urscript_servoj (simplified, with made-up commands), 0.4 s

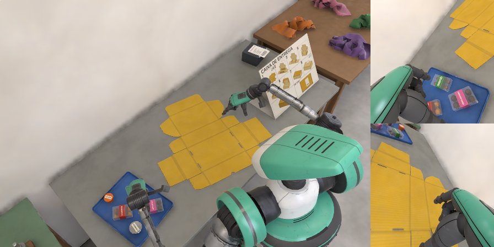R joints 62 40 -43 89 84 -70 -31, 578 -127 144, 6 12 -99, 45 88 13, 69, tips 15 -11 123, 16 103 125, 6 43 74, -10 40 66, -21 39 60. L joints -11 48 55 127 72 -96 -5, 355 451 201, 1 -1 -100, -99 13 -1, 69, tips 15 11 123, 16 -103 125, 6 -43 74, -10 -40 66, -21 -39 60. Torso joints 232. Base. Camera -263 486 1378, 58 -23 -78, -46 -89 -7
right: servoj([1.0864, 0.7063, -0.7490, 1.5467, 1.4695, -1.2266, -0.5445])
right: rq_move(71)
right: set_thumb([0.015, -0.011, 0.123])
right: set_index([0.016, 0.103, 0.125])
right: set_middle([0.006, 0.043, 0.074])
right: set_ring([-0.010, 0.040, 0.066])
right: set_little([-0.021, 0.039, 0.060])
left: servoj([-0.1947, 0.8341, 0.9671, 2.2145, 1.2639, -1.6822, -0.0901])
left: rq_move(71)
left: set_thumb([0.015, 0.011, 0.123])
left: set_index([0.016, -0.103, 0.125])
left: set_middle([0.006, -0.043, 0.074])
left: set_ring([-0.010, -0.040, 0.066])
left: set_little([-0.021, -0.039, 0.060])
set_torso([0.232])
set_base([0.000, 0.000, 0.0000])

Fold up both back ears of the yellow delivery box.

right: servoj([1.0872, 0.7042, -0.7380, 1.4875, 1.4978, -1.2396, -0.6202])
right: rq_move(105)
right: set_thumb([0.015, -0.001, 0.125])
right: set_index([0.016, 0.095, 0.125])
right: set_middle([0.006, 0.044, 0.074])
right: set_ring([-0.010, 0.040, 0.067])
right: set_little([-0.021, 0.040, 0.060])
left: servoj([0.0037, 1.0346, 0.5075, 2.0805, 1.3870, -1.4130, -0.1973])
left: rq_move(105)
left: set_thumb([0.015, 0.001, 0.125])
left: set_index([0.016, -0.095, 0.126])
left: set_middle([0.006, -0.044, 0.074])
left: set_ring([-0.010, -0.040, 0.067])
left: set_little([-0.021, -0.039, 0.059])
set_base([0.000, 0.000, 0.0004])
